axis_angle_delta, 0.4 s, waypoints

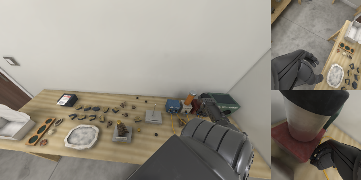R 149 -742 892, 32 13 -94, -60 -74 -30, 7, tips 14 32 104, 22 53 106, 4 51 106, -9 36 47, -19 35 42. L 370 360 1233, 53 -62 -57, 11 -62 78, 30, tips 12 -18 104, 20 -60 105, 5 -61 105, -8 -34 55, -18 -33 50. Base. Head -36 43. Camera 119 -51 1577, 59 -43 -68, -59 -80 0

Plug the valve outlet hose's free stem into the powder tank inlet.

right position: -0.2 0.1 0.0; rotation: 0.47 0.83 -0.31 0.1; gripper: 3.1; thumb: -0.2 -1.6 0.0; index: -0.1 0.8 -0.1; middle: 0.1 1.1 0.0; ring: 0.0 -0.2 0.8; little: 0.1 -0.2 0.6
left position: -0.1 0.1 0.0; rotation: -0.83 -0.56 -0.04 0.1; gripper: 3.0; thumb: 0.0 0.1 0.0; middle: 0.0 0.0 0.0; ring: 0.0 0.0 0.0; little: 0.0 0.0 -0.1
base: 0.0 0.0 0.0
